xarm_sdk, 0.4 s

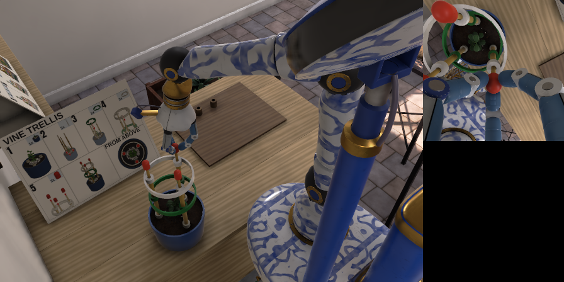R 366 232 332, 7 11 -99, 49 -87 -6, 14, tips 0 -15 145, 14 7 145, -13 7 145. Base. Camera -258 543 1101, 56 -38 -74, -60 -80 -5
arm.set_servo_cartesian([366.3, 231.7, 331.9, -176.6, -6.6, 28.8])
arm.set_gripper_position(82)
arm.move_thumb(0.0, -14.9, 145.4)
arm.move_index(13.5, 7.1, 145.5)
arm.move_middle(-12.7, 6.7, 145.2)
base.move(0.0, 0.0, 0.0)

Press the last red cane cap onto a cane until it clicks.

arm.set_servo_cartesian([366.1, 231.7, 331.8, -176.6, -6.5, 28.8])
arm.set_gripper_position(147)
arm.move_thumb(0.0, -21.8, 145.5)
arm.move_index(19.7, 11.0, 145.6)
arm.move_middle(-18.7, 10.2, 145.3)
